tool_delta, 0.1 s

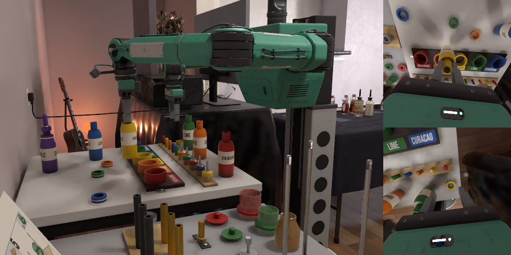R -77 244 1444, 0 100 0, -34 0 94, 58. L -204 181 1071, 1 100 0, -23 0 97, 23. Base. Camera 368, 0 20 98, 100 1 0

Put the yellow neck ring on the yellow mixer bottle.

R483507549500500500500 L472543498500500482477 B500500500
